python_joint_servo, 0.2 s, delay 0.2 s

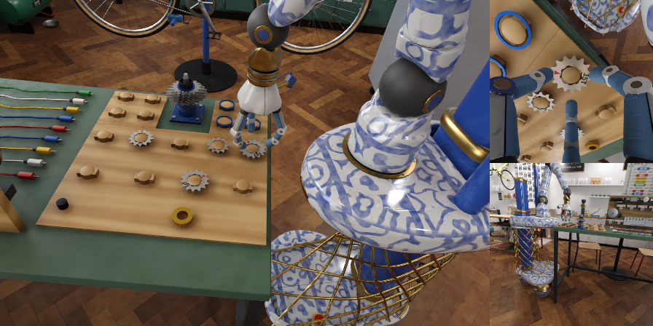R joints -20 8 -37 142 10 32 -118, 327 -71 914, 0 0 -100, -6 100 0, 52, tips 0 -34 146, 30 17 146, -29 17 147. Torso joints 531. Base. Camera 460 484 1401, -15 -69 -71, -99 13 8
arm.servo_j([-0.355, 0.145, -0.647, 2.470, 0.170, 0.563, -2.059])
arm.gripper.move(0.052)
arm.move_thumb(0.000, -0.034, 0.146)
arm.move_index(0.030, 0.017, 0.146)
arm.move_middle(-0.029, 0.017, 0.147)
torso.move(0.531)
base.move(0.000, 0.000, 0.000)

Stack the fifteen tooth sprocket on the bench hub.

arm.servo_j([-0.354, 0.222, -0.654, 2.484, 0.289, 0.500, -2.239])
arm.move_index(0.030, 0.017, 0.147)
arm.move_middle(-0.030, 0.017, 0.147)
